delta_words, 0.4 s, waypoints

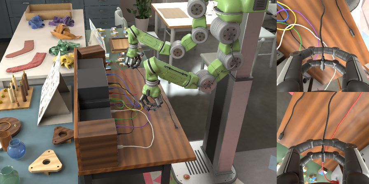R -24 931 1822, 1 100 0, -65 0 -76, 0, tips 18 -6 130, 18 6 130, -18 11 129, -18 -11 129. L 77 909 1305, 1 100 0, 87 -1 -49, 0, tips 19 6 130, 18 -4 130, -18 -11 129, -18 11 129. Base. Camera 1022, 1 53 85, 100 -1 0

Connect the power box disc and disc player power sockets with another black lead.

R left 79 up 17 near 30 ccw 25t500514490i500477483m500479486r500521486 L left 74 up 35 away 54 cw 25t500486489i500522483m500521485r500478486 B500500500
